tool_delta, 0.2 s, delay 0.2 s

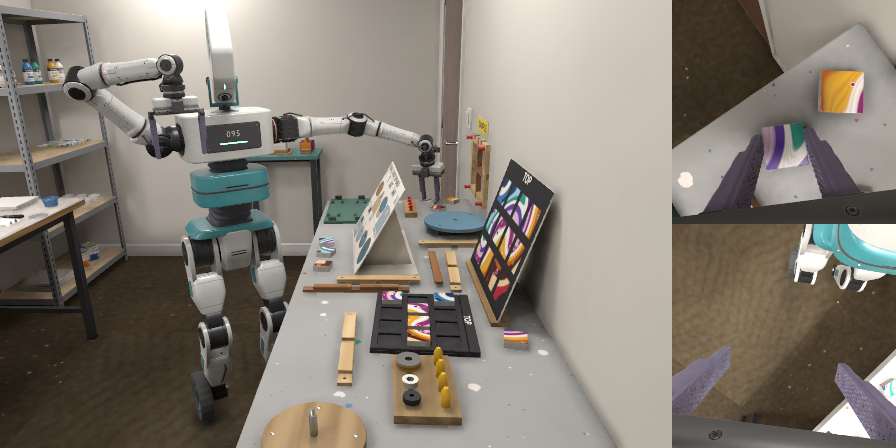R -487 265 1595, 0 100 0, 89 0 45, 128. L 396 606 2206, 14 97 22, 86 -1 -51, 50. Base. Camera 633, -1 31 95, 100 4 0

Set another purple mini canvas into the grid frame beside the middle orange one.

R500501500500500500500 L501500496500500500495 B500500500
